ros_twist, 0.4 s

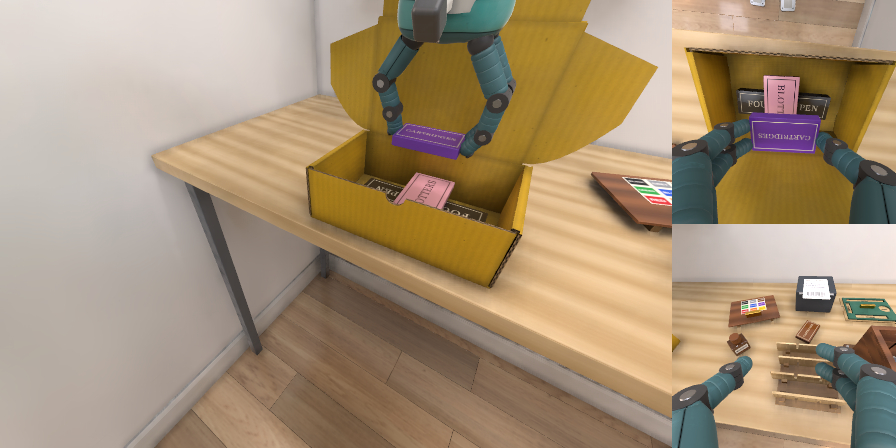R 446 -319 951, 81 13 -58, 15 -99 -1, 69, tips 0 -44 145, 12 43 147, -12 42 146. L 491 127 918, 16 -1 -99, -3 100 -1, 68, tips 0 43 146, 12 -42 147, -12 -42 147. Base. Head 34 39. Camera 179 47 1029, 65 43 -63, 55 -83 0

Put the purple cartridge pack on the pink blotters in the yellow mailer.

right_twist: {linear: {x: 0.000, y: 0.000, z: 0.000}, angular: {x: 0.00, y: 0.00, z: 0.00}}
right_gripper: {position: 0.069}
right_thumb: {thumb_x: 0.000, thumb_y: 0.000, thumb_z: 0.000}
right_index: {index_x: 0.000, index_y: 0.000, index_z: 0.000}
right_middle: {middle_x: 0.000, middle_y: 0.000, middle_z: 0.000}
left_twist: {linear: {x: 0.002, y: -0.009, z: 0.000}, angular: {x: 0.00, y: 0.00, z: 0.00}}
left_gripper: {position: 0.053}
left_thumb: {thumb_x: 0.000, thumb_y: 0.000, thumb_z: 0.000}
left_index: {index_x: 0.000, index_y: 0.000, index_z: 0.000}
left_middle: {middle_x: 0.000, middle_y: 0.000, middle_z: 0.000}
cmd_vel: {linear: {x: 0.000, y: 0.000}, angular: {z: 0.000}}
head: {pan: 0.00, tilt: 0.00}
